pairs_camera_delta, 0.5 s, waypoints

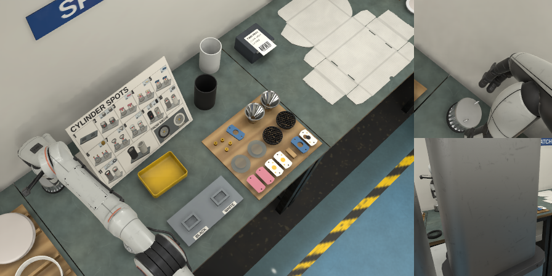R -537 108 1521, -4 45 89, -75 -60 27, 92, tips 21 10 177, 34 123 178, 9 124 178, -14 57 94, -30 56 85. Base. Camera 1566, 4 -45 -89

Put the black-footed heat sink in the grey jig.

position x=-3 y=+29 z=+75 grip=+1 thumb thumb_x=-1 thumb_y=-1 thumb_z=+0 index index_x=+1 index_y=+0 index_z=+0 middle middle_x=+0 middle_y=+0 middle_z=+0 little little_x=+0 little_y=+0 little_z=+0 | base forward=+0 left=+0 turn_left=+0.0
